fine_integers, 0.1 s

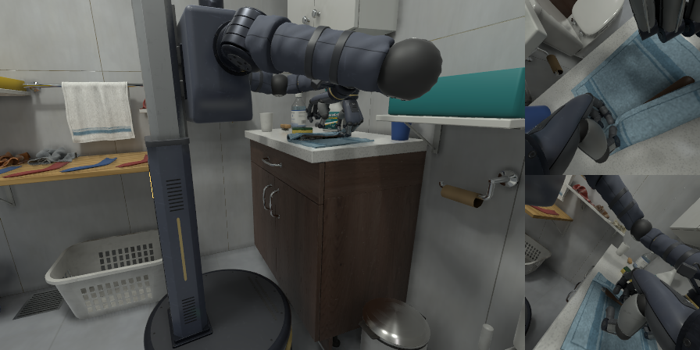R 369 -57 928, 2 34 -94, 5 94 34, 14, tips 18 27 106, 17 68 108, 6 43 74, -10 41 66, -22 39 59. L 538 4 880, 3 58 -81, 4 81 58, 0, tips 18 -37 107, 19 -54 106, 7 -45 63, -10 -43 56, -22 -42 51. Base. Camera -173 -810 1000, 40 88 -26, 91 -42 -3
36899,-5668,92757,812,30848,5470,1378,1779,2670,10611,1711,6761,10796,643,4335,7400,-954,4069,6592,-2152,3928,5931,53780,384,87959,681,29705,9554,0,1776,-3748,10690,1904,-5442,10592,666,-4508,6262,-1026,-4318,5587,-2202,-4200,5078,0,0,0

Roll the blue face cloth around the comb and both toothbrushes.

36917,-5686,92840,810,30844,5476,1362,1771,2652,10613,1675,6761,10785,640,4344,7353,-954,4072,6606,-2137,3928,5934,53784,392,87953,682,29704,9556,0,1776,-3948,10390,1905,-5542,10592,666,-4408,6762,-1026,-4218,5787,-2102,-4000,5279,7,0,-1
